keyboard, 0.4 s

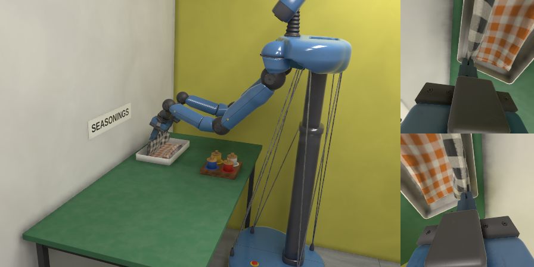R -178 688 2162, -42 90 13, -86 -44 27, 3. L -242 688 1963, -42 90 13, 86 44 -27, 2. Base. Camera 1614, 1 31 95, 100 -4 0

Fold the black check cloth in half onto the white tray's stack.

R> d21 f19 s6 L> d21 f20 s7 l1 x2
